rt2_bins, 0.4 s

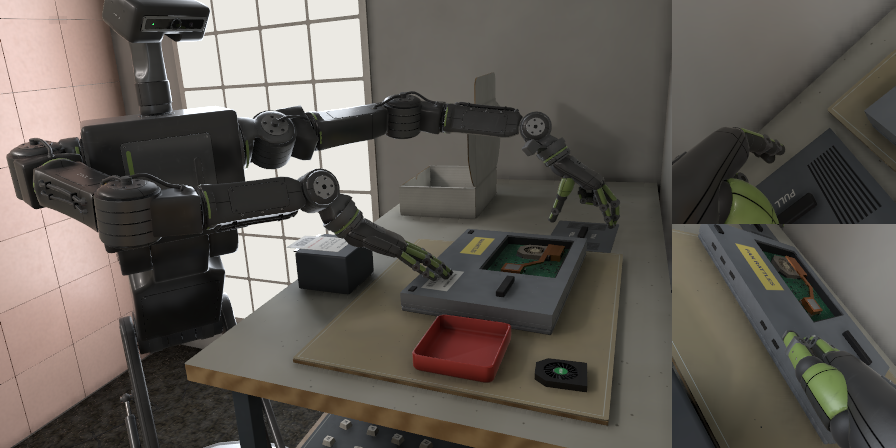R 360 310 884, 1 5 -100, 40 92 5, 30, tips 55 104 74, 27 143 97, 4 154 102, -17 144 97, -39 121 88. L 329 803 905, 1 -1 -100, -85 -52 -1, 96, tips 15 13 123, 23 -106 124, 6 -106 126, -10 -40 66, -22 -39 59. Base. Camera 1193 -136 1290, -88 37 -29, 41 91 -8

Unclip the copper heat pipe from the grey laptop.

0 128 128 128 128 128 128 216 128 128 128 128 128 128 128 128 128 128 128 128 128 128 128 134 115 163 128 128 128 43 128 117 129 128 140 129 128 138 127 128 128 128 128 128 128 128 128 128
